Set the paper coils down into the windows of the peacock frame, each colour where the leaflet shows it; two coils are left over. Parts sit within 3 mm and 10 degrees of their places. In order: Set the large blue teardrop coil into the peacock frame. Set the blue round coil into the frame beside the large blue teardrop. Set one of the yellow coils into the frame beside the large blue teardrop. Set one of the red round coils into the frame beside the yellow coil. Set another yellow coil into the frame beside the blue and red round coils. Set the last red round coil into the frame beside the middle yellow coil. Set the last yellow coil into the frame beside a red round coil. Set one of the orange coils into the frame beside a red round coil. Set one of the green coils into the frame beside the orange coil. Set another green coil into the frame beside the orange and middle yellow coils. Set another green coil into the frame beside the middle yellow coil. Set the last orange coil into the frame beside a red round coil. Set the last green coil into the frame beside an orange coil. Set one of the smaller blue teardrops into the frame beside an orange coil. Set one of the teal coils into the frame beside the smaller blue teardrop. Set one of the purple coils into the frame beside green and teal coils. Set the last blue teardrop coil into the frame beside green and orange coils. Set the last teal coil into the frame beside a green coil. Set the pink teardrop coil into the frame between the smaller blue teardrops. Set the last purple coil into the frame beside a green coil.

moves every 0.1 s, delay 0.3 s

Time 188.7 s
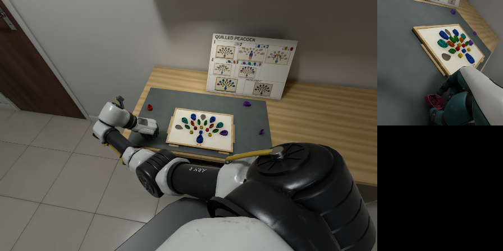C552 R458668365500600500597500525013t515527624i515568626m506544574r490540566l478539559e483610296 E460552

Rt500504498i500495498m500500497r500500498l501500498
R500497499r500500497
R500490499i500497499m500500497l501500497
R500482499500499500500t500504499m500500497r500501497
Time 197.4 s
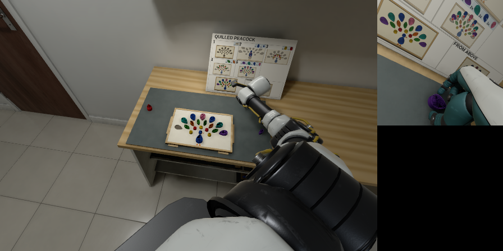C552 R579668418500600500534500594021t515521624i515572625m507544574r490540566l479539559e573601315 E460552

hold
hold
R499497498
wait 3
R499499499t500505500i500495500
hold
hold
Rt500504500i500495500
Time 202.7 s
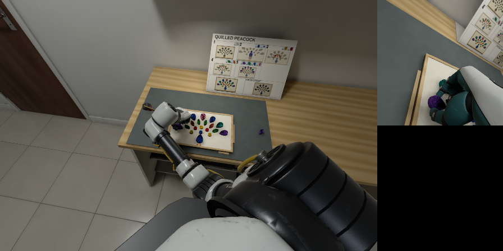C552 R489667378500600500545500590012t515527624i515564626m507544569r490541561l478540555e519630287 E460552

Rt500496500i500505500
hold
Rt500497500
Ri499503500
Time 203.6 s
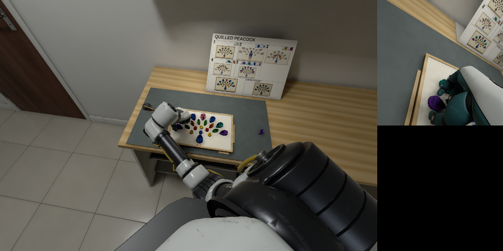C552 R489666378500600500545500590020t515521624i515570625m507544569r490541562l478540555e519630287 E460552

R475441495500514500500i500499500
R465469492500521500500i500499500m499500504r500500502l500500502
R463493491499522499500r500500502
R467497493500520499500m500500502
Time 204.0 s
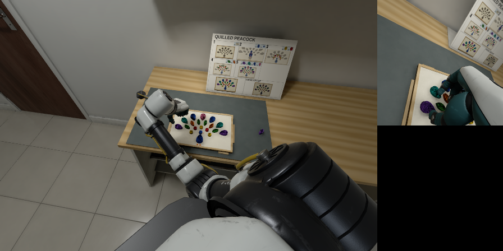C552 R484647377499600501553500585019t515523624i515571626m507544570r490541563l478540557e510626291 E460552

R477500495500514500500m500500501r500500502
R486501496500509500500m500500501l501499501
R494502497500504500500
hold
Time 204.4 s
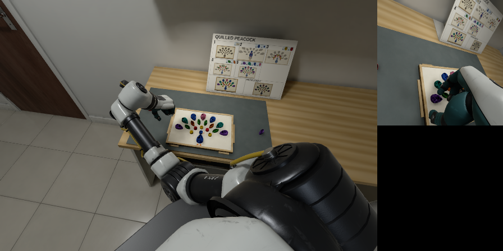C552 R472645375500600500574500568019t515523624i515570626m506543573r490541565l478540558e495620293 E460552

hold
hold
hold
hold
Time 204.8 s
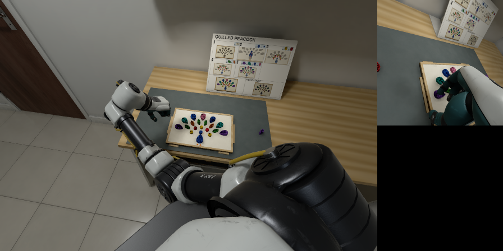C552 R471646374500600500576500565018t515523624i515570626m506543574r490541566l479539559e494619293 E460552

hold
hold
hold
hold
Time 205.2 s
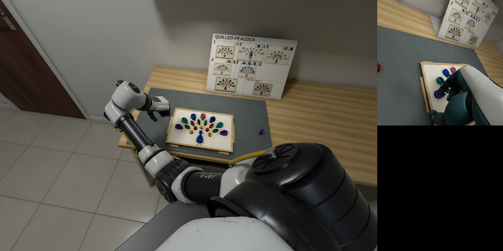C552 R470646374500600500576500565018t515523624i515570626m506543574r490541566l479539559e494619293 E460552

hold
hold
hold
hold
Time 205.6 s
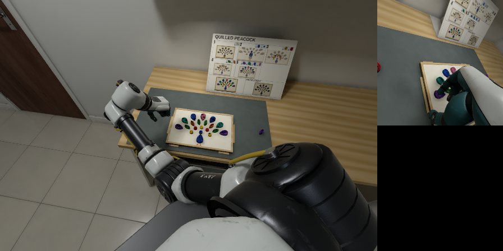C552 R470646374500600500576500565018t515523624i515570626m506543574r490541566l479539559e494619293 E460552

done
